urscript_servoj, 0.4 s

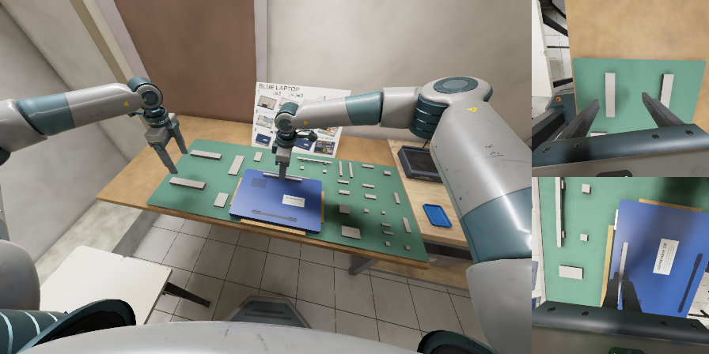R joints 95 16 -109 92 -86 72 -7, 612 -24 59, 0 0 -100, -99 14 0, 8. L joints 92 57 -95 100 -90 87 -46, 605 381 119, 0 0 -100, 100 3 0, 100. Torso joints 729. Base. Camera 134 8 601, 65 5 -76, 8 -100 0
servoj([1.6598, 0.2767, -1.9043, 1.6061, -1.4995, 1.2573, -0.1205]) # right
rq_move(239) # right
servoj([1.6078, 0.9959, -1.6593, 1.7386, -1.5665, 1.5119, -0.8012]) # left
rq_move(56) # left
set_torso([0.729])
set_base([0.000, 0.000, 0.0000])

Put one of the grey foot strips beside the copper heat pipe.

servoj([1.6488, 0.2720, -1.9083, 1.5966, -1.5075, 1.2508, -0.1227]) # right
rq_move(240) # right
set_base([0.000, 0.000, 0.0001])
